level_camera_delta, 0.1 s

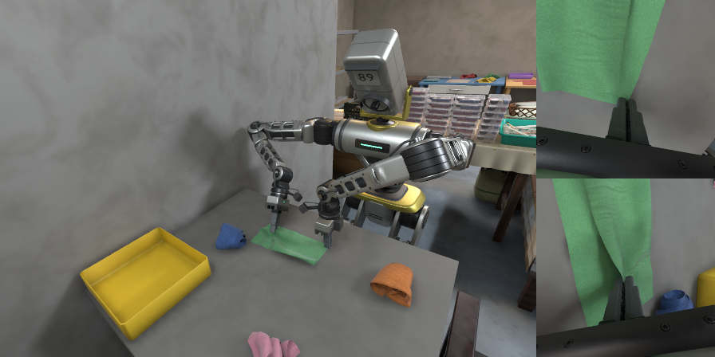R -31 612 777, -24 81 -54, -39 -59 -71, 2. L 154 624 696, 0 100 0, 56 0 83, 3. Base. Camera 637, -4 45 89, 100 8 0

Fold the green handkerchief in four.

R504501505500500500503 L500502500500500500504 B500500500
